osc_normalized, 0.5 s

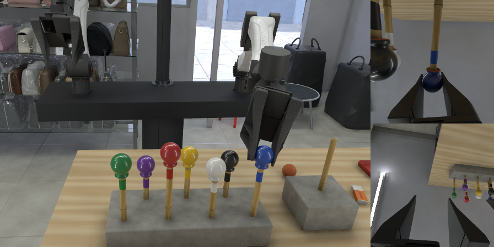R 378 -301 1037, 80 -1 -59, 1 100 0, 58. L 751 86 978, 93 -34 -10, 32 93 -17, 33. Camera 1199 -141 1252, -89 18 -41, 17 98 5

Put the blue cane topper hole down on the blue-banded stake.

[0.000, 0.000, 0.000, 0.002, -0.002, 0.003, -0.54, 0.007, -0.002, -0.012, -0.003, -0.012, 0.000, -0.54]
